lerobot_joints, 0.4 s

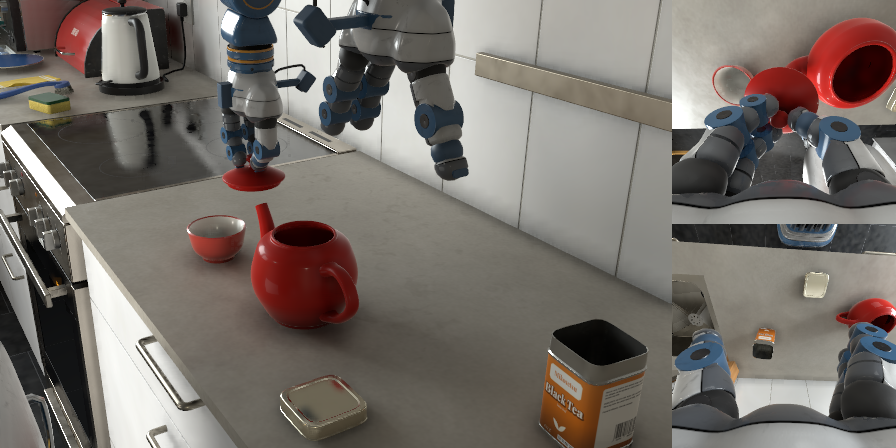R joints -21 20 -12 90 -16 75 -75, 466 -167 346, 0 0 -100, 0 100 0, 115, tips 0 -72 116, 15 70 117, -15 70 117. L joints -4 36 -11 86 -18 58 95, 534 247 198, 1 3 -100, 0 -100 -3, 6, tips 0 15 115, 16 -14 117, -16 -13 117. Torso joints 296. Camera 107 -660 528, 48 78 -40, 85 -52 0
{"right_j1.pos": -21.2, "right_j2.pos": 19.6, "right_j3.pos": -11.8, "right_j4.pos": 90.3, "right_j5.pos": -16.4, "right_j6.pos": 74.7, "right_j7.pos": -75.1, "right_grip.pos": 100, "right_thumb_x.pos": 0.0, "right_thumb_y.pos": -71.6, "right_thumb_z.pos": 115.8, "right_index_x.pos": 15.3, "right_index_y.pos": 70.4, "right_index_z.pos": 117.4, "right_middle_x.pos": -15.3, "right_middle_y.pos": 70.4, "right_middle_z.pos": 117.4, "left_j1.pos": -4.4, "left_j2.pos": 36.0, "left_j3.pos": -10.9, "left_j4.pos": 86.1, "left_j5.pos": -18.3, "left_j6.pos": 57.7, "left_j7.pos": 95.4, "left_grip.pos": 5, "left_thumb_x.pos": 0.0, "left_thumb_y.pos": 14.9, "left_thumb_z.pos": 115.0, "left_index_x.pos": 16.3, "left_index_y.pos": -14.0, "left_index_z.pos": 117.1, "left_middle_x.pos": -15.8, "left_middle_y.pos": -12.7, "left_middle_z.pos": 116.9, "t1.pos": 296.4}

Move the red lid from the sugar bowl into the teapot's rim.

{"right_j1.pos": -21.3, "right_j2.pos": 19.6, "right_j3.pos": -11.8, "right_j4.pos": 90.3, "right_j5.pos": -16.4, "right_j6.pos": 74.7, "right_j7.pos": -75.0, "right_grip.pos": 100, "right_thumb_x.pos": 0.0, "right_thumb_y.pos": -71.6, "right_thumb_z.pos": 115.8, "right_index_x.pos": 15.3, "right_index_y.pos": 70.4, "right_index_z.pos": 117.4, "right_middle_x.pos": -15.3, "right_middle_y.pos": 70.4, "right_middle_z.pos": 117.4, "left_j1.pos": -13.4, "left_j2.pos": 41.3, "left_j3.pos": -11.0, "left_j4.pos": 84.8, "left_j5.pos": -18.7, "left_j6.pos": 56.9, "left_j7.pos": 105.5, "left_grip.pos": 0, "left_thumb_x.pos": 0.0, "left_thumb_y.pos": 11.1, "left_thumb_z.pos": 113.0, "left_index_x.pos": 11.1, "left_index_y.pos": -9.1, "left_index_z.pos": 114.2, "left_middle_x.pos": -11.8, "left_middle_y.pos": -9.7, "left_middle_z.pos": 115.4, "t1.pos": 296.4}
